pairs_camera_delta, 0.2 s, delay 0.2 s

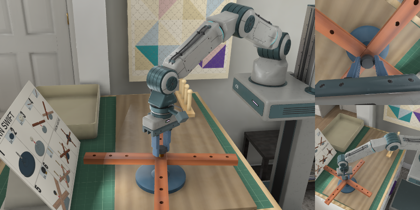R 11 136 933, -1 92 40, -73 26 -63, 32. Base. Camera 1418, 1 -92 -40

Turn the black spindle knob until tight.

position x=+0 y=+0 z=+0 rotation rx=-0.5 ry=+44.3 rz=+19.4 grip=-32
